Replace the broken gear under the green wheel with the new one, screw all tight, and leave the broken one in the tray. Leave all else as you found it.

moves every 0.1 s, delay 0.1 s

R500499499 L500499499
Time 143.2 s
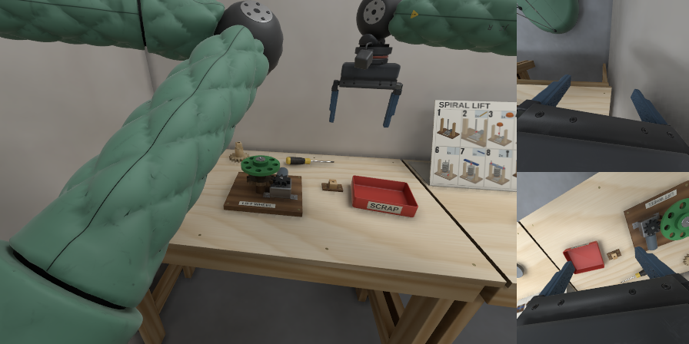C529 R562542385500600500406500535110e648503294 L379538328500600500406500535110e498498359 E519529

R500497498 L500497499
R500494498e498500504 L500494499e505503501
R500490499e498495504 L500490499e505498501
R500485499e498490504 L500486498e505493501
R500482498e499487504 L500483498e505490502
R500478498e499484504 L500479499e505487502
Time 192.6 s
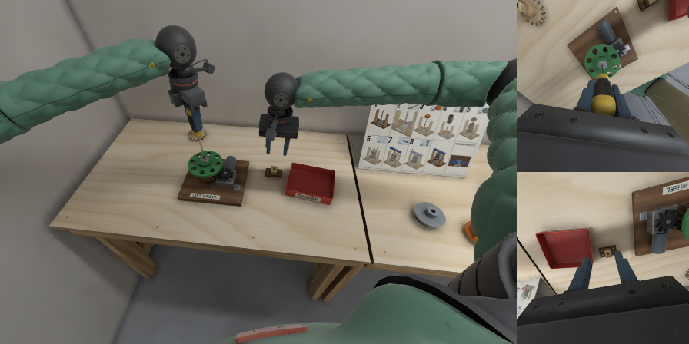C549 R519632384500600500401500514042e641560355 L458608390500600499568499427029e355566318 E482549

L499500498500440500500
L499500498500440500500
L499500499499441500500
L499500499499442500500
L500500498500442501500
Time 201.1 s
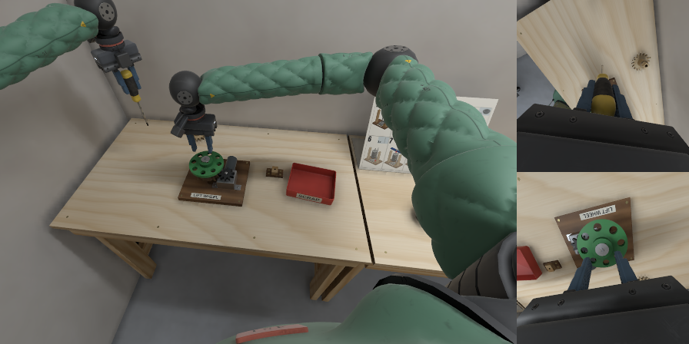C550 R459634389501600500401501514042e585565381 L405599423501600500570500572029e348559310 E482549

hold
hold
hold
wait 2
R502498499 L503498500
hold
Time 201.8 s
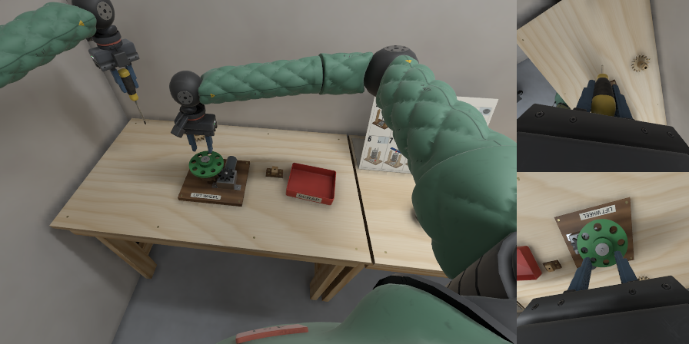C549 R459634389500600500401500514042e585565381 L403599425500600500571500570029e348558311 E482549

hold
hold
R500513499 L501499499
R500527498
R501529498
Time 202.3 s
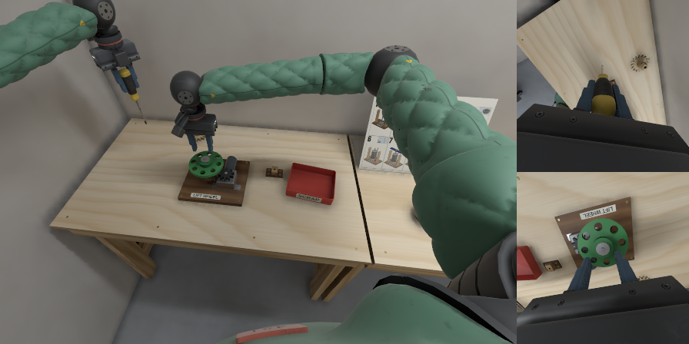C549 R459635390500600500401500514042e585566381 L404599425500600500571500570029e348558311 E482549

R501519499
R501510499
hold
R501498499
R501498499500500500460
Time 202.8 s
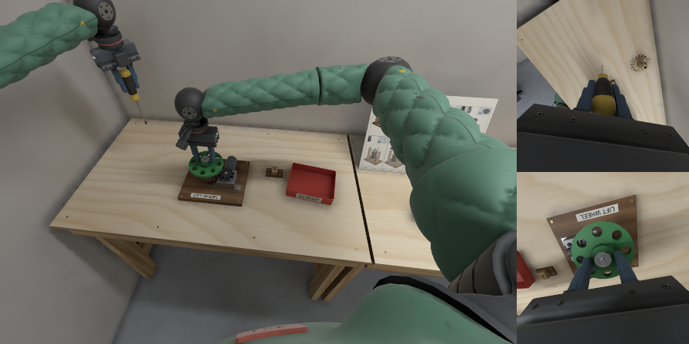C550 R459645389500600500401500514042e584571380 L404599425500600500571500570029e348558311 E482549

R501498499500500500460
R500499499500500500460 L501498499
R500499499500500500468
hold
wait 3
R501495499
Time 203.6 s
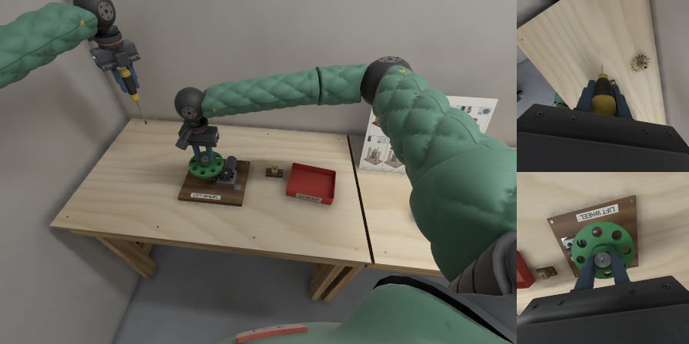C549 R459645389500600500401500514028e584571380 L404599425500600500571500570029e348558311 E482549

R501492499
R501487499
R503484500
R511480502
R523479504
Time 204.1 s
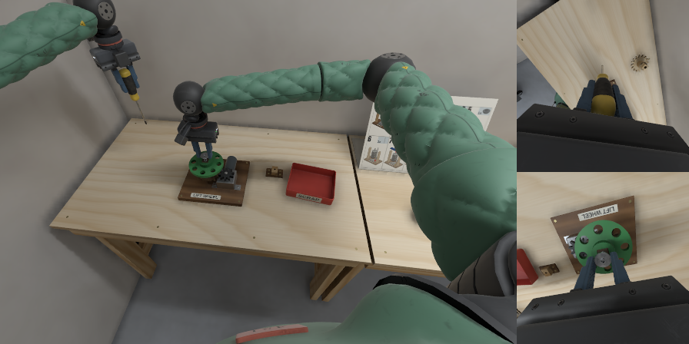C549 R460640389500600500401500514028e585569380 L404599425500600500571500570029e348558311 E482549

R541487507e534491494
R555498510
R562509512
R562516512
R559521511
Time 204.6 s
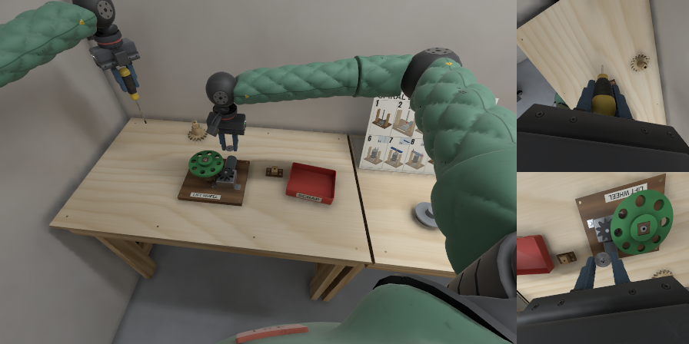C549 R484637394500600500401500514028e605564375 L404598425500600500571500570029e348558311 E482549

R557524511
R556526511e538507480
R555528510e535505480
R548528509
R540529507
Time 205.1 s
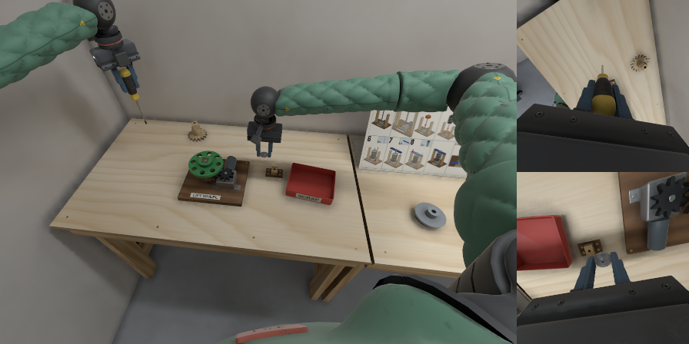C549 R513652399500600500401500514028e629567363 L404599425500600500571500570029e348559311 E482549

R523523503
R508515501
R500508499
hold
hold
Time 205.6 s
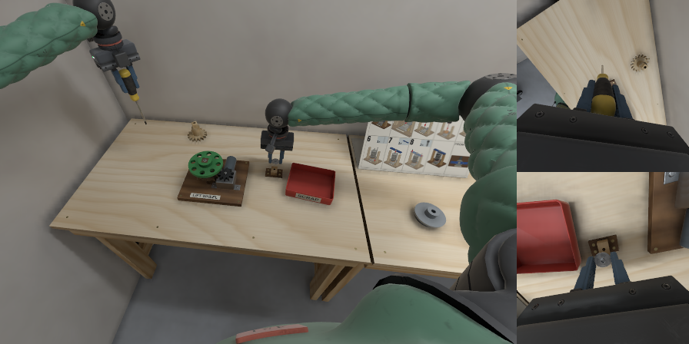C549 R521662401500600500401500514028e635571358 L403599425500600500571500570029e347559311 E482549

hold
hold
hold
R498498499
R497497498
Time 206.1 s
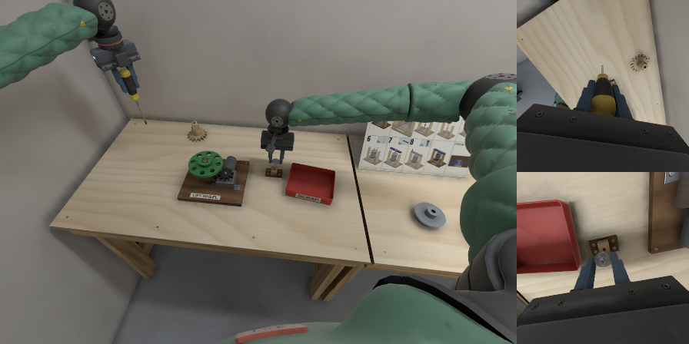C549 R521661401500600500401500514028e635571358 L403599425500600500571500570029e347559311 E482549

hold
hold
hold
R500510499
R500521500501500500500
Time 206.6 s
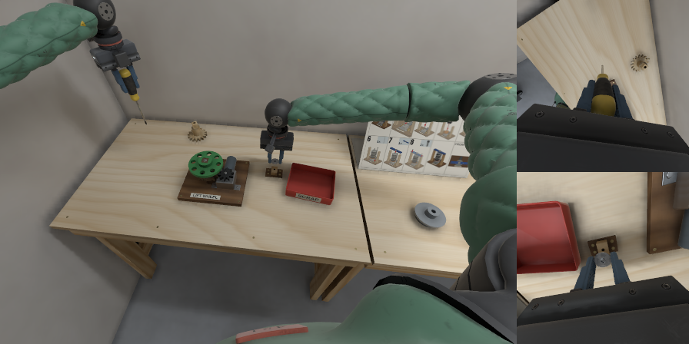C549 R521661401500600500401500514028e635571358 L403599425500600500571500570029e348559311 E482549

R500524499
R499519499
R499513499
R500508499
R500504498
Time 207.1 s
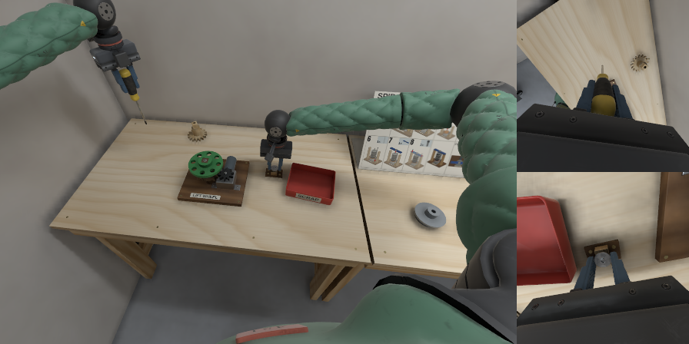C549 R521672401500600500401500514028e634575358 L403599425500600500571500570029e348559311 E482549

hold
hold
hold
R499499499500500500514
hold
hold
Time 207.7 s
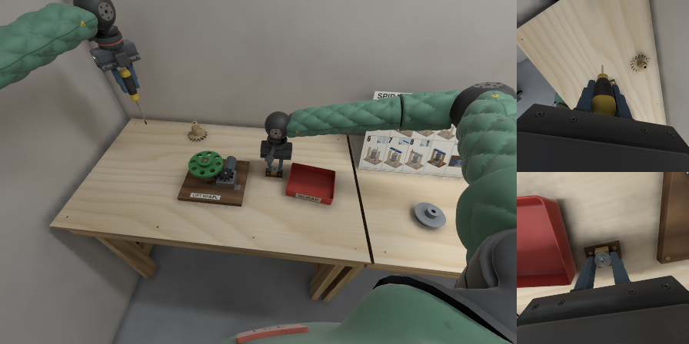C549 R521673401500600501401500514034e634576358 L403599425500600500571500570029e348559312 E482549

hold
R499496499
R497485498
R493472497500500500522
R481463495e486490511
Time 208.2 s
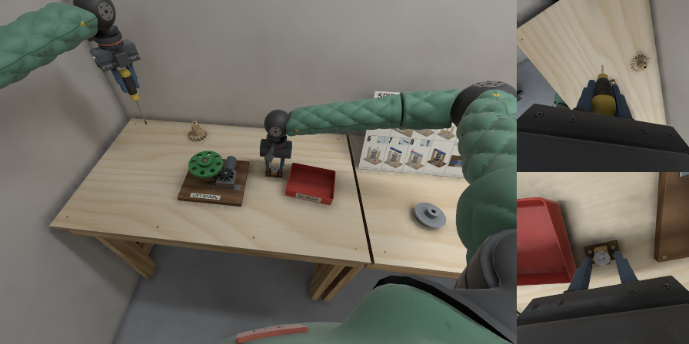C549 R520669400500600501401500514042e634575358 L403599425500600500571500570029e347559311 E482549

R469460492e476489517
R459461490e467491521
R455463490e465494521
R453465489e460494522
R453466489e458495521
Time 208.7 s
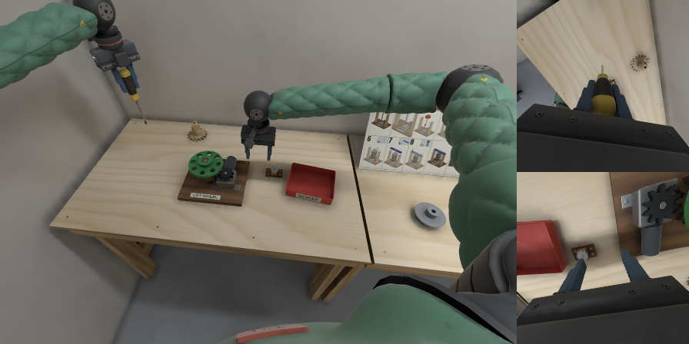C549 R503650397500600501401500514064e625569365 L403599425500600500571500570029e348558311 E482549

R451470488e454494521
R448476488
R445484487
R445492487
R445497488
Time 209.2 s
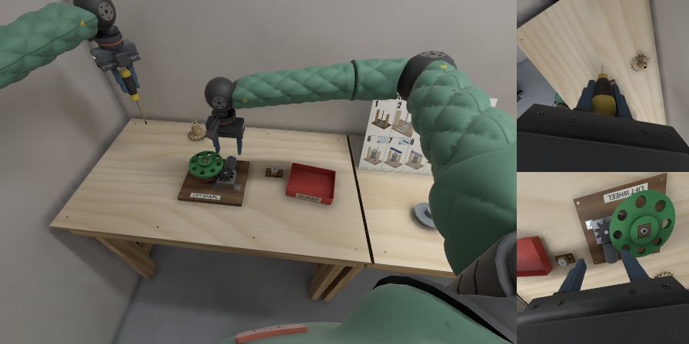C549 R477639393500600500401500514064e604566375 L404599425500600500571500570029e348558311 E482549

R452502489
R467512491
R485521495
R496521498
R501514499
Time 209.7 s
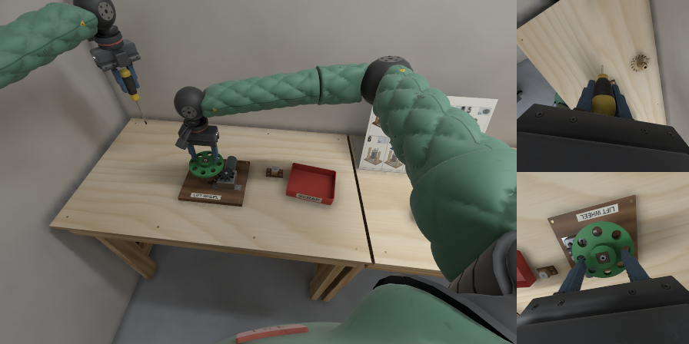C549 R460645389501600500401501514064e585570380 L404599425500600500571500570029e349558311 E482549

R502506500
hold
hold
R500498498500500500460
R500498498500500500460
R501498499500500500460
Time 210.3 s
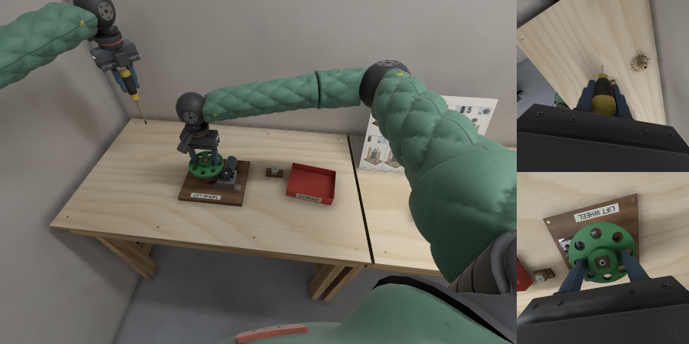C549 R459648389500600500401500514064e584573380 L404599425500600500571500570029e348558311 E482549

R501499499500500501460
R501499499500500501490
R501499499500500500490
R501499499500500500490
hold
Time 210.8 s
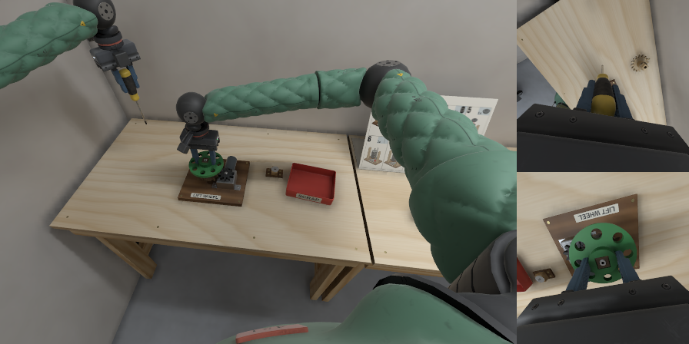C549 R459648389500600500401500514047e584573380 L404599425500600500571500570029e348558311 E482549

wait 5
R501499499
hold
hold
R502496499
R502491499
R501485500
R501481500
R501479499
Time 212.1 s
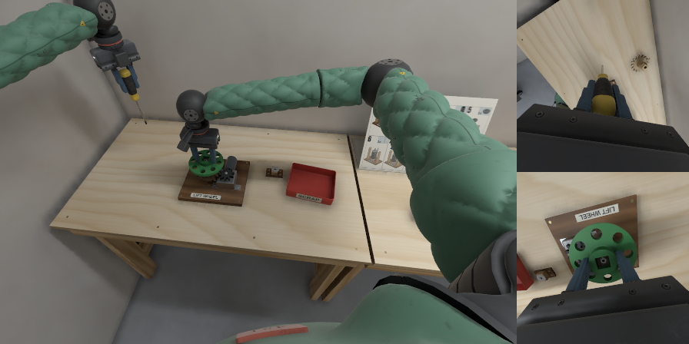C550 R460646389499600500401499514047e585571380 L404599425500600500571500570029e348558311 E482549

R502479498e496490502
R508481491
R517485482
R530492470
R540498461
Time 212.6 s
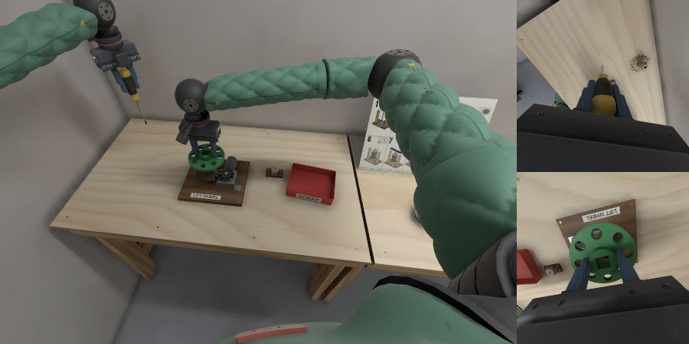C549 R463637386499600500401499514047e589566380 L404599425500600500571500570029e348558311 E482549

R544505457
R544511456
R540519460
R537528462e528516487
R534535465e524518487
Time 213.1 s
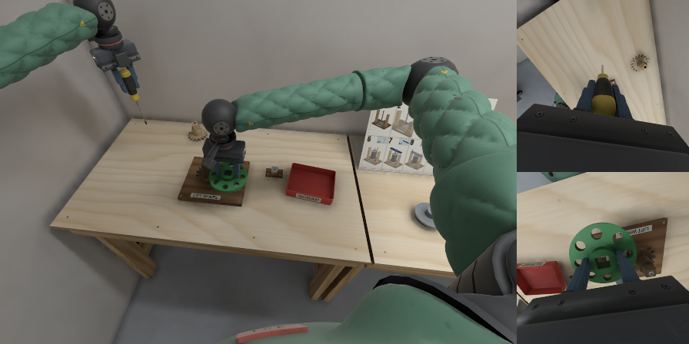C549 R482641365499600501401499514047e607569373 L404599425500600500571500570029e348559312 E482549

R533540466e522521486
R531541468e521521486
R529541470
R523543476
R514542484
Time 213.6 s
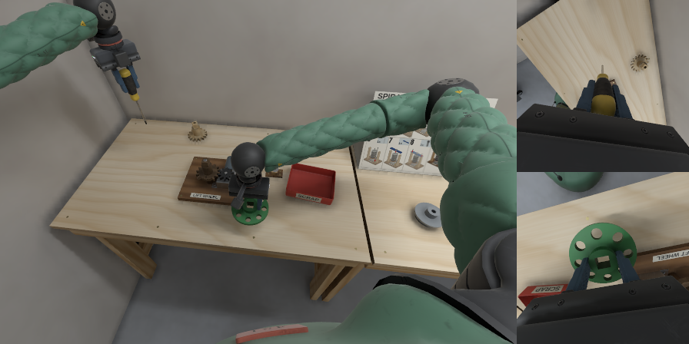C549 R499661348499600500401499514047e620579366 L404599425500600500571500570029e348558312 E482549

R506532492
R501518498
R500507499
hold
hold
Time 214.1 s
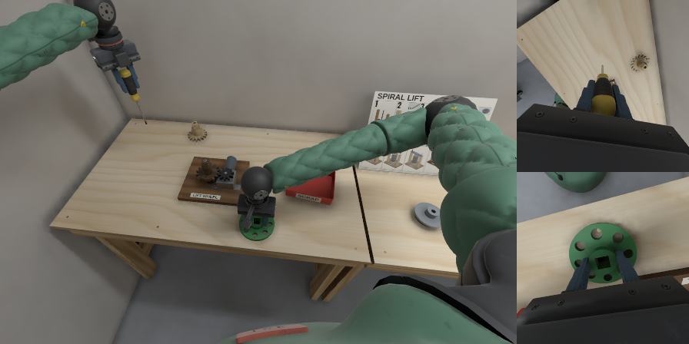C549 R502676344499600500401499514047e622586362 L403599425500600500571500570029e348559312 E482549

R500500499500500500515
hold
hold
hold
hold
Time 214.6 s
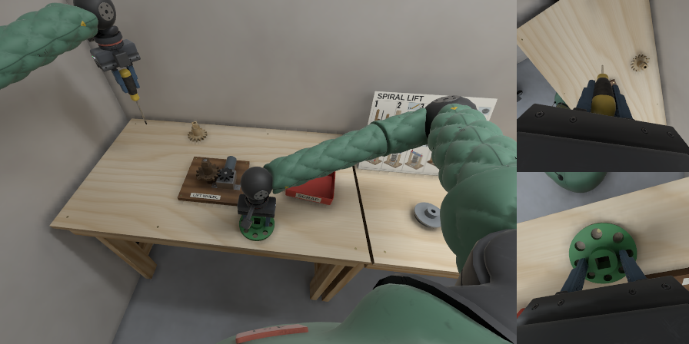C549 R502676345500600500401500514062e622587363 L403599426500600500571500570029e348559312 E482549

hold
R499491499
R497478501
R490466509501500500480
R480460518e482481514
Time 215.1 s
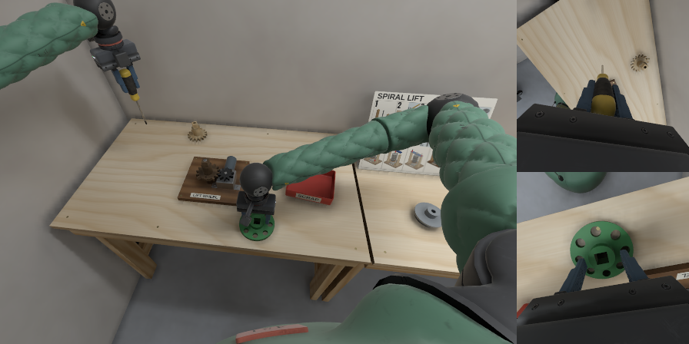C549 R502671345499600500401499514062e622585363 L403599425500600500571500570029e348559312 E482549

R472459526e475480517
R468460529e472479518
R466461531
R467463531
R466466533500501500500
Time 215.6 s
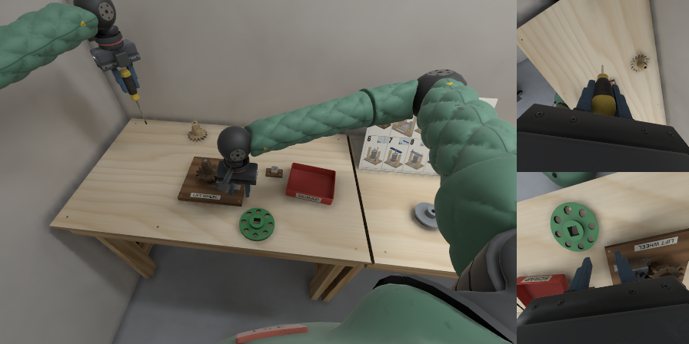C549 R488651360500600501401499514042e613574370 L404599425500600500571500570029e348559312 E482549

R463471535
R461480537
R460489539
R461496538
R464501535
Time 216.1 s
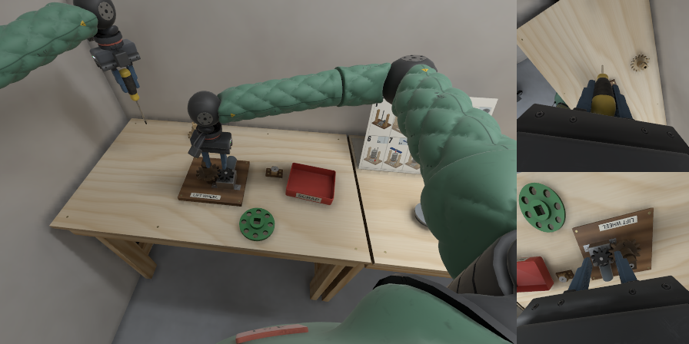C549 R469641380500600500401500515042e596569378 L404599425500600500571500570029e348558312 E482549

R474510526
R486520513e479511502
R497524503
R501519500
R502511499
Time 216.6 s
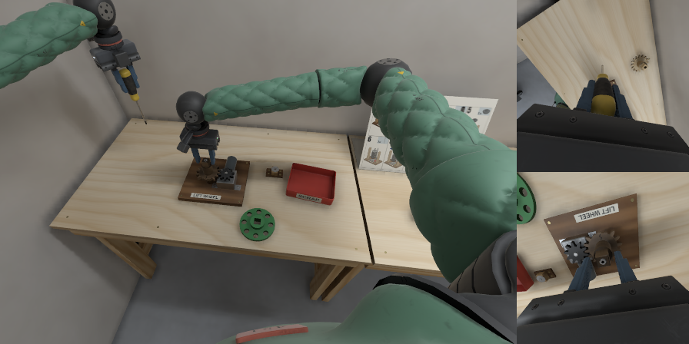C550 R460649389500600500401500515042e585572380 L404599425500600500571500570029e348558311 E482549

R501504498500500500500
hold
R501499499500500500460
R501499499500500500460
R501499499500500500460
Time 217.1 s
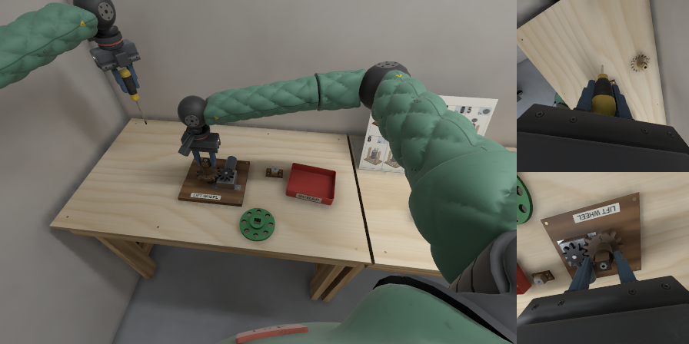C549 R460651389500600500401500515030e584573380 L404599425500600500571500570029e348558311 E482549

hold
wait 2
R501492499
R501484499
R501474499
R501468499
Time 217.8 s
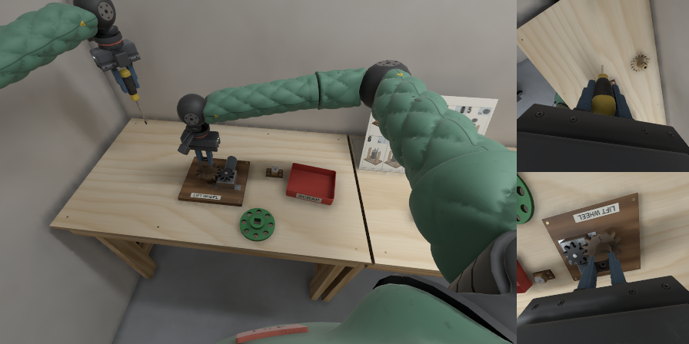C550 R460648389500600500401500515021e585572380 L404599425500600500571500570029e348558311 E482549

R501465499
R501464499
R501465499
R503466499
R513475499
